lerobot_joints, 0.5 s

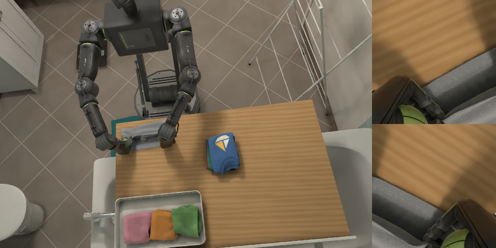R joints 85 9 -80 32 94 -96 31, 566 -96 892, -73 21 -65, 67 3 -74, 0, tips 13 37 125, 22 50 126, 2 50 125, -13 47 122, -27 49 109. L joints 81 8 -67 39 82 -99 41, 557 61 893, -72 -25 -65, -66 -2 75, 0, tips 15 -36 125, 21 -50 126, 2 -49 125, -12 -47 122, -28 -49 109. Torso joints 361. Base. Camera 1077 297 2248, -38 -7 -92, 8 99 -11
{"right_j1.pos": 85.3, "right_j2.pos": 8.9, "right_j3.pos": -80.4, "right_j4.pos": 32.2, "right_j5.pos": 93.8, "right_j6.pos": -96.2, "right_j7.pos": 30.7, "right_grip.pos": 0, "right_thumb_x.pos": 13.2, "right_thumb_y.pos": 36.6, "right_thumb_z.pos": 124.7, "right_index_x.pos": 22.2, "right_index_y.pos": 50.4, "right_index_z.pos": 125.7, "right_middle_x.pos": 1.6, "right_middle_y.pos": 49.5, "right_middle_z.pos": 125.3, "right_ring_x.pos": -12.9, "right_ring_y.pos": 47.0, "right_ring_z.pos": 122.0, "right_little_x.pos": -27.3, "right_little_y.pos": 49.1, "right_little_z.pos": 109.2, "left_j1.pos": 80.6, "left_j2.pos": 7.6, "left_j3.pos": -66.9, "left_j4.pos": 38.7, "left_j5.pos": 81.5, "left_j6.pos": -99.5, "left_j7.pos": 40.7, "left_grip.pos": 0, "left_thumb_x.pos": 15.3, "left_thumb_y.pos": -36.1, "left_thumb_z.pos": 125.1, "left_index_x.pos": 21.4, "left_index_y.pos": -49.9, "left_index_z.pos": 125.5, "left_middle_x.pos": 1.8, "left_middle_y.pos": -49.3, "left_middle_z.pos": 124.6, "left_ring_x.pos": -12.4, "left_ring_y.pos": -47.3, "left_ring_z.pos": 122.0, "left_little_x.pos": -28.1, "left_little_y.pos": -48.8, "left_little_z.pos": 109.1, "t1.pos": 360.8, "forward.pos": 0.0, "left.pos": 0.0, "turn_left.pos": 0.0}

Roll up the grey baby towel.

{"right_j1.pos": 86.0, "right_j2.pos": 17.5, "right_j3.pos": -81.9, "right_j4.pos": 50.7, "right_j5.pos": 95.4, "right_j6.pos": -93.3, "right_j7.pos": 40.0, "right_grip.pos": 0, "right_thumb_x.pos": 20.3, "right_thumb_y.pos": 77.1, "right_thumb_z.pos": 103.4, "right_index_x.pos": 18.0, "right_index_y.pos": 26.4, "right_index_z.pos": 113.3, "right_middle_x.pos": 4.5, "right_middle_y.pos": 39.2, "right_middle_z.pos": 118.9, "right_ring_x.pos": -12.7, "right_ring_y.pos": 47.5, "right_ring_z.pos": 121.9, "right_little_x.pos": -28.0, "right_little_y.pos": 49.5, "right_little_z.pos": 109.1, "left_j1.pos": 78.9, "left_j2.pos": 13.9, "left_j3.pos": -66.0, "left_j4.pos": 54.5, "left_j5.pos": 81.3, "left_j6.pos": -99.6, "left_j7.pos": 49.0, "left_grip.pos": 0, "left_thumb_x.pos": 20.1, "left_thumb_y.pos": -77.5, "left_thumb_z.pos": 102.4, "left_index_x.pos": 18.5, "left_index_y.pos": -27.5, "left_index_z.pos": 113.4, "left_middle_x.pos": 4.5, "left_middle_y.pos": -39.7, "left_middle_z.pos": 119.4, "left_ring_x.pos": -12.4, "left_ring_y.pos": -47.3, "left_ring_z.pos": 121.9, "left_little_x.pos": -28.0, "left_little_y.pos": -48.8, "left_little_z.pos": 109.1, "t1.pos": 359.0, "forward.pos": 0.1, "left.pos": 0.1, "turn_left.pos": 0.0}
